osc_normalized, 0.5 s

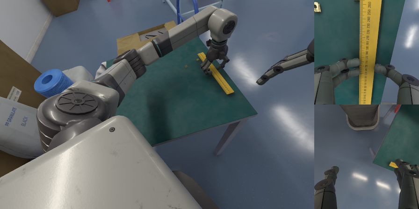R 479 36 275, 0 0 -100, 0 100 0, 126, tips 0 -75 146, 12 74 147, -12 74 147. L 648 345 20, 0 0 -100, 91 -42 0, 27, tips 0 24 130, 12 -21 130, -12 -21 130. Camera 178 64 551, 22 52 -82, 76 -62 -20

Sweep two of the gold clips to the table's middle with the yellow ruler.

[0.000, 0.000, 0.000, 0.000, 0.000, 0.000, -1.00, 0.000, 0.000, 0.000, 0.000, 0.000, 0.000, 0.000, 0.000, 0.000, 0.174, 0.141, -0.054, -0.010, 0.003, -0.034, 0.80, 0.000, 0.000, 0.000, 0.000, 0.000, 0.000, 0.000, 0.000, 0.000]
